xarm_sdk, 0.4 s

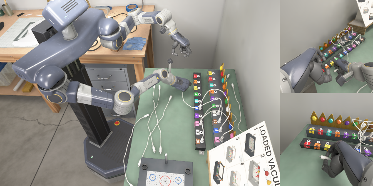R 474 342 49, -9 49 -87, 98 18 0, 1, tips 18 34 107, 19 56 108, 6 44 66, -10 41 59, -21 40 54. L 440 349 259, 5 -25 -97, -99 -17 -1, 16, tips 17 -25 106, 17 -69 108, 6 -43 74, -10 -41 66, -21 -39 59. Base. Camera 792 -530 1032, -41 53 -74, 85 51 -11
right.set_servo_cartesian([474.5, 341.9, 49.5, 179.9, -29.6, 100.6])
right.set_gripper_position(8)
right.move_thumb(17.9, 33.8, 106.6)
right.move_index(18.8, 55.7, 107.9)
right.move_middle(6.0, 43.7, 66.2)
right.move_ring(-9.7, 40.5, 58.8)
right.move_little(-21.2, 40.1, 53.5)
left.set_servo_cartesian([440.4, 349.4, 259.5, -179.7, -14.9, -80.4])
left.set_gripper_position(145)
left.move_thumb(16.8, -25.0, 106.4)
left.move_index(16.9, -69.4, 107.7)
left.move_middle(6.4, -43.4, 74.2)
left.move_ring(-9.9, -40.5, 65.8)
left.move_little(-21.4, -39.5, 59.2)
base.move(0.0, 0.0, 0.0)

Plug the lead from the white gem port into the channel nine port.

right.set_servo_cartesian([474.6, 342.4, 52.0, 180.0, -29.5, 100.5])
right.set_gripper_position(0)
right.move_thumb(18.1, 38.8, 104.1)
right.move_index(19.8, 51.3, 105.9)
right.move_middle(6.0, 43.7, 63.2)
right.move_ring(-9.8, 41.4, 57.4)
right.move_little(-21.2, 41.1, 51.5)
left.set_servo_cartesian([440.4, 349.5, 259.4, -179.7, -14.9, -80.4])
left.set_gripper_position(147)
left.move_thumb(16.6, -24.3, 106.0)
left.move_index(16.8, -69.6, 107.2)
left.move_middle(6.4, -43.1, 74.6)
left.move_ring(-9.9, -40.6, 65.7)
left.move_little(-21.2, -39.5, 59.2)
